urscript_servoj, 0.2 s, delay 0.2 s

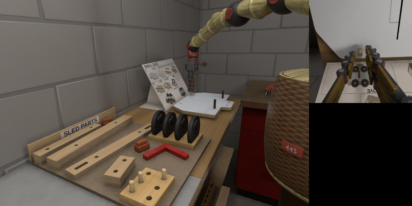R joints 91 77 8 30 0 64 -42, 20 -845 78, 0 0 -100, 75 66 0, 25. Torso joints 424. Base. Camera 707 321 390, -32 -90 -29, -94 34 -3
servoj([1.5829, 1.3462, 0.1481, 0.5174, -0.0006, 1.1192, -0.7297])
rq_move(207)
set_torso([0.424])
set_base([0.000, 0.000, 0.0000])

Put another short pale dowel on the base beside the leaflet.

servoj([1.5430, 1.0263, 0.2950, 0.7873, -0.0017, 1.0243, -0.6893])
rq_move(199)
